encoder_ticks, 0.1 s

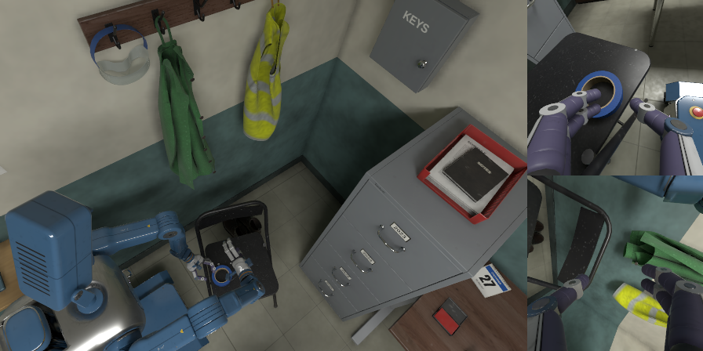R joints 133 9 100 -99 65 9, 591 -58 913, 22 92 -33, -35 39 85, 74, tips 0 -46 146, 12 45 147, -12 45 147. L joints 90 -15 94 -48 48 66, 471 -9 538, 28 -65 -71, -96 -18 -22, 40, tips 0 29 146, 12 -28 147, -12 -28 147. Torso joints 595. Camera 337 -411 2255, 38 36 -85, 79 -60 9
3559,2153,3187,927,2789,2145,74,0,-46,146,12,45,147,-12,45,147,3077,1883,3122,1501,2597,2804,40,0,29,146,12,-28,147,-12,-28,147,595

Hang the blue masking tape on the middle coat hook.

3559,2153,3186,927,2789,2145,74,0,-46,146,12,45,147,-12,46,147,3021,1872,3042,1510,2569,2815,40,0,29,145,12,-28,146,-12,-28,146,595
